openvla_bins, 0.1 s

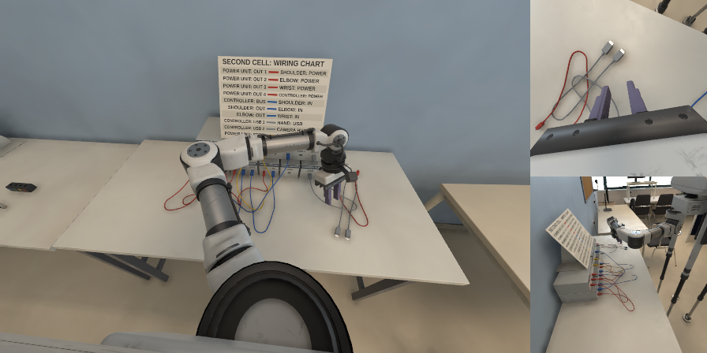R 235 77 618, 18 85 50, -85 39 -35, 30. Base. Head 5 49. Camera 632, 0 -66 -75

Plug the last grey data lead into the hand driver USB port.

133 137 126 127 147 151 69 128 128 128 128 128
